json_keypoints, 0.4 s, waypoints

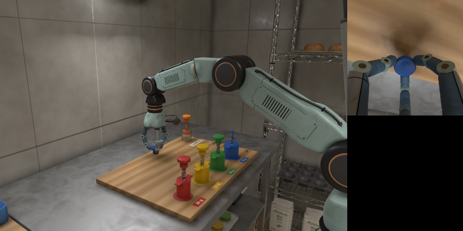R 629 -25 63, -1 0 -100, 10 99 0, 34, tips 0 -25 146, 22 12 146, -21 12 146. Base. Camera -92 721 477, 62 -74 -26, -76 -64 0
{"arm": {"points": [629.9, -25.1, 182.9, 626.5, -51.6, 62.9, 631.9, 1.9, 63.0], "thumb": [0.0, -25.3, 146.2], "index": [21.6, 12.4, 146.5], "middle": [-21.4, 11.9, 145.9]}, "base": [0.0, 0.0, 0.000]}

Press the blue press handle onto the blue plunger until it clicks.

{"arm": {"points": [594.7, -53.7, 251.8, 592.1, -73.2, 131.7, 596.0, -33.3, 131.9], "thumb": [0.0, -10.3, 140.1], "index": [2.3, 1.0, 136.3], "middle": [-2.4, 1.7, 136.9]}, "base": [0.1, 0.6, 0.000]}
